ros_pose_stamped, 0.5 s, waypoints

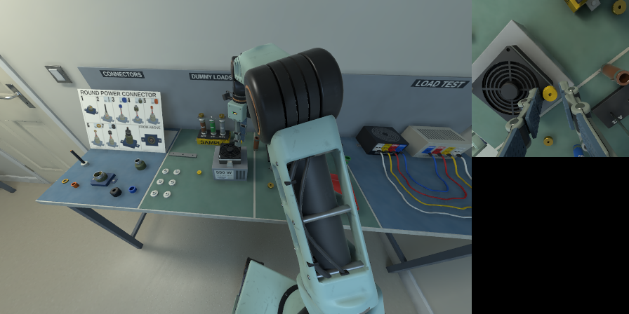R 488 351 151, 0 1 -100, 99 -13 0, 29. Camera -5 166 589, 64 27 -72, 38 -92 0
pose: {position: {x: 0.4879, y: 0.3510, z: 0.1507}, orientation: {x: -0.751, y: -0.660, z: -0.001, w: 0.003}}
gripper: {position: 0.0285}

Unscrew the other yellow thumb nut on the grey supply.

pose: {position: {x: 0.4874, y: 0.3517, z: 0.1507}, orientation: {x: -0.822, y: -0.570, z: 0.000, w: 0.002}}
gripper: {position: 0.0106}
